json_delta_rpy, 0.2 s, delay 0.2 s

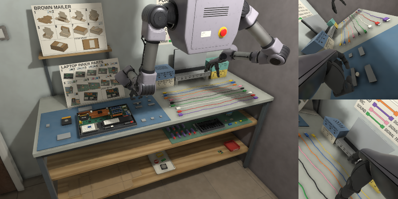R 320 -370 173, 0 0 -100, 97 25 0, 96, tips 15 -12 123, 26 105 124, 5 106 125, -16 106 122, -40 102 103. L 372 215 40, 0 0 -100, -25 97 0, 10, tips 15 -29 108, 22 -64 109, 5 -43 74, -11 -40 66, -27 -38 59. Base. Camera -858 607 814, 80 -32 -52, -37 -93 0

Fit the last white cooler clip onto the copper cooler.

{"left": {"position": {"x": -3.9, "y": -0.6, "z": -6.0}}}
